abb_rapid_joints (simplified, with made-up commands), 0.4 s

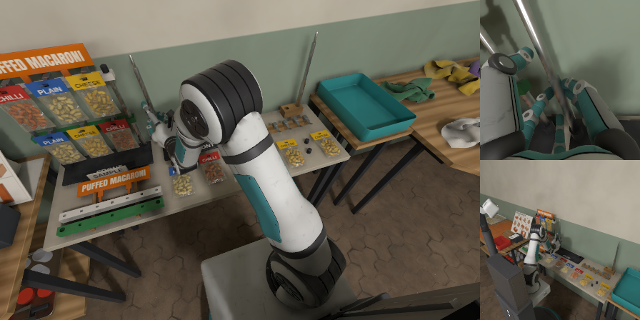R joints -25 34 119 12 -64 157, 706 253 166, 97 24 -1, 7 -29 -95, 94, tips 0 -75 147, 14 -3 150, 10 12 149, -44 61 146, -17 -5 152. Torso joints 499. Base. Camera 13 163 718, 57 -20 -79, -33 -94 0
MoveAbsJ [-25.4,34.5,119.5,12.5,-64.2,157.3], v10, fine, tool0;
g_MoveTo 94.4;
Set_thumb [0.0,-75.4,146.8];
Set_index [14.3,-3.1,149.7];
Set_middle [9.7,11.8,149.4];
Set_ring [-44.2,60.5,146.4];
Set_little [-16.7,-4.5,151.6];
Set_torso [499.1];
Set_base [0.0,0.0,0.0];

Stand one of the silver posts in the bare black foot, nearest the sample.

MoveAbsJ [-25.5,37.6,118.8,12.3,-66.6,157.8], v60, fine, tool0;
g_MoveTo 78.9;
Set_thumb [0.0,-75.4,146.5];
Set_index [3.1,-4.3,144.6];
Set_middle [0.6,5.8,144.8];
Set_ring [-44.5,60.8,146.3];
Set_little [7.4,1.8,138.6];
Set_base [-0.1,0.1,0.0];
